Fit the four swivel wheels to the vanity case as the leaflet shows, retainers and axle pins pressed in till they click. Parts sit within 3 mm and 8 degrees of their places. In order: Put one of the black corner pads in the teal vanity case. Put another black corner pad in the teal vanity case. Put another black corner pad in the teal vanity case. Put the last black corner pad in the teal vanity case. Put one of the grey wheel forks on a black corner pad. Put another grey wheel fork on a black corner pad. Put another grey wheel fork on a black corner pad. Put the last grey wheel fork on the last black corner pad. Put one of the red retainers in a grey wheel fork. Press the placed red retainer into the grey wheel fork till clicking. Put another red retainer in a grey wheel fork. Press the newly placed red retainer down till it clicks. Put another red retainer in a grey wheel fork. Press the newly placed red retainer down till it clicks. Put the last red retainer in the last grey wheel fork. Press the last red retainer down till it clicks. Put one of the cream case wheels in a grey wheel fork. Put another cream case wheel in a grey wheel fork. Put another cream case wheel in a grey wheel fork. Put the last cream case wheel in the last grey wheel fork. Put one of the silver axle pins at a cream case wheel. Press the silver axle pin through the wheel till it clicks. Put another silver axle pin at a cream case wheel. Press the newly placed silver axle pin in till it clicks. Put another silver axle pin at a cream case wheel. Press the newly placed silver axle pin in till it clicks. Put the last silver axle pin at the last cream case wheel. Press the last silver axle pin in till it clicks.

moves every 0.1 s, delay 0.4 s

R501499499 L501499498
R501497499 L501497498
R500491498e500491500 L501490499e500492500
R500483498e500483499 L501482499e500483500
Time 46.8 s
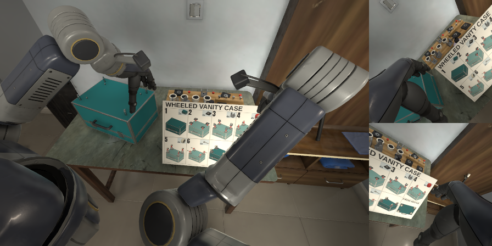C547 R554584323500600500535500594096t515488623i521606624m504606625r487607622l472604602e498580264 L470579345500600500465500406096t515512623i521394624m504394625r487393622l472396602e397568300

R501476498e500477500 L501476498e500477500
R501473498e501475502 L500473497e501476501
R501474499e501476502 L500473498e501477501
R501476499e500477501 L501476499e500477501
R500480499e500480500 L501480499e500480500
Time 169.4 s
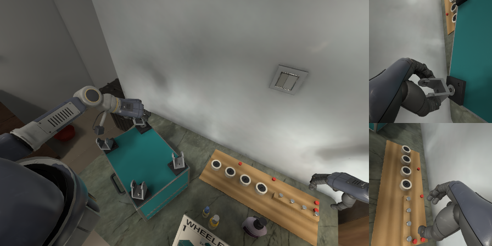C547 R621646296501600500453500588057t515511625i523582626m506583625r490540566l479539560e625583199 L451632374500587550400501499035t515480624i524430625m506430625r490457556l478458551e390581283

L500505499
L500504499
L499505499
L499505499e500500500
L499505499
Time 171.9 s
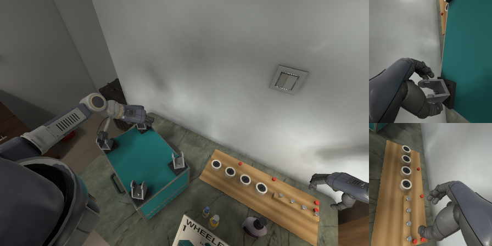C547 R621646296501600500453500588057t515511625i523582626m506583625r490540566l479539560e625583199 L452640374500587549400500500056t515489624i524418626m507418625r490459560l478460555e391585284

L500479499r500500501
L502464499500499500500e495478504
L507455498499498500500e495470507
L526466495496494499500e499471513
L545485492494490497500e507474524
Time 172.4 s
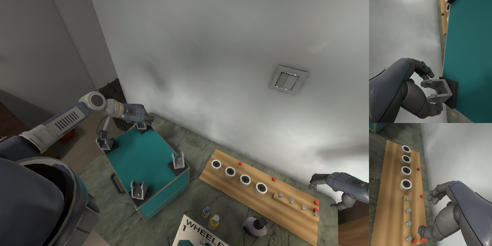C547 R621646296501600500453500588057t515511625i523582626m506583625r490540566l479539560e625583199 L452638374500587549400500500056t515489624i524417626m507418625r490460565l479461559e391585284

L554500491495490497500
L552507491496493498500
L542507492497495499500
L529506494498497499500e513491520
L514503496500498499500
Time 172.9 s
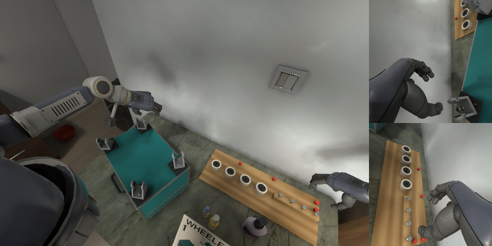C547 R621646296501600500453500588057t515511625i523582626m506583625r490540566l479539560e625582199 L465622372497590544401502490056t515489624i524417626m507418625r490460566l479461559e390571290

hold
hold
hold
hold
Lt500502501i499497501m499503499
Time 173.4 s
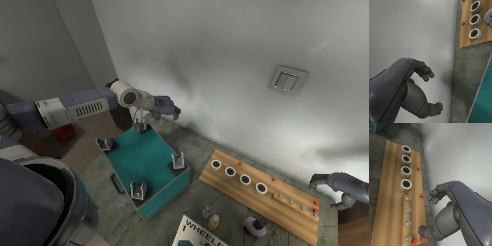C547 R621646296501600500453500588057t515511625i523582626m506583625r490540566l479539560e624583199 L482626369495591540402502483056t515489624i524417626m507418625r490460566l479461559e396565301

Lt500509501i497490501m499520490
Lt500517500i494483499m499534471
Lt500519498i493482497m500532457
Lt500514498m501518465
hold
Li499498500m500502493
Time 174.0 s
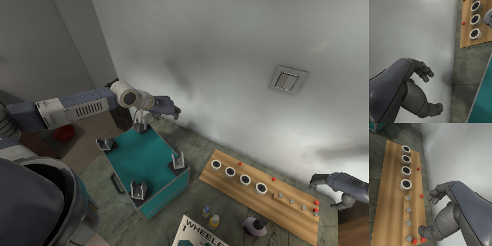C547 R621646296501600500453500588057t515511625i523582626m506583625r490540566l479539560e624583199 L482626369495591540402503483058t515492625i523413626m506425623r490460566l479461559e396565301

Lm500500495
hold
L500500499
R499504499e501504501 L500504499e501506501
R499512499e501512501 L500512499e501513501
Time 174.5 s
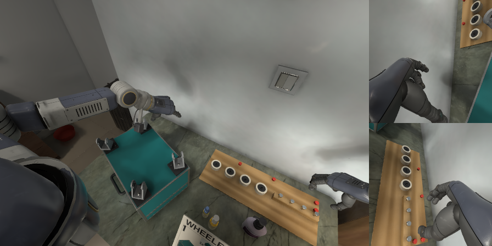C547 R621646296501600500453500588057t515511625i523582626m506583625r490540566l479539560e625583199 L482626369495591540402503483071t515512623i516395624m506457578r490460566l479461559e396565301

R499519499e501519501 L499518499e501520501
R500520500e500521501 L499520499e500521501
R500517500e500518501 L500517499e501518501
R499509499e500511501 L500510499e501511501
hold
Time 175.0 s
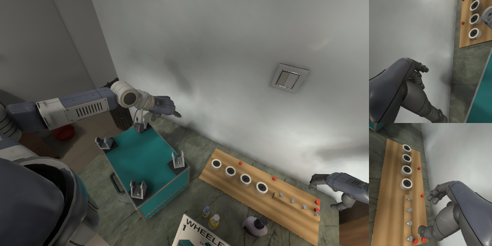C547 R621646296501600500453500588057t515511625i523582626m506583625r490540566l479539560e625583199 L482626369495591540402503483071t515512623i516395624m506457575r490460566l479461559e397566301

hold
R500500499 L499499499
hold
hold
L505502498499499500500t500492501i499509501
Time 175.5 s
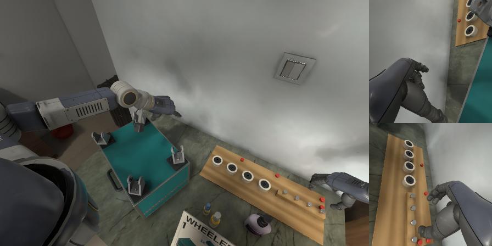C547 R620646296501600500453500588057t515511625i523582626m506583625r490540566l479539560e625582199 L482626369495591540402503483071t515512623i516395624m506457575r490460566l479461559e397565301

L514506496498498499500t500489501i499511501
L527511494498496499500t500487501i500513501
L540517493497493499500t500488500i500513500
L549520492496492498500t500488500i500513500e533510532
L553523491495491498500t500488500i500512500
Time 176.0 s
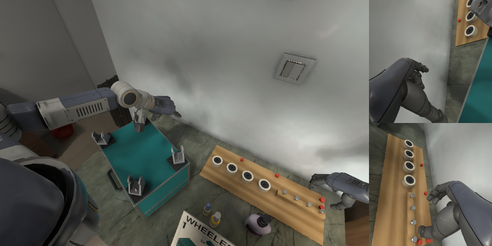C547 R621646296501600500453500588057t515511625i523582626m506583625r490540566l479539560e625583199 L483626369495592540402503482068t515510624i515397625m506457575r490460566l479461559e397565302

L554523490495491498500t500495500i500504500
L554523490495491498500t501487499i501511499m500500497r500500498l500500498
L554523490495491498500t500497500i500502500m501500500r500500501l500501500e549529519
L554523490495490498500t500501500r500500501l500500501e551526515
L554523490495490497500t500502500m500500501l500500501e554524511
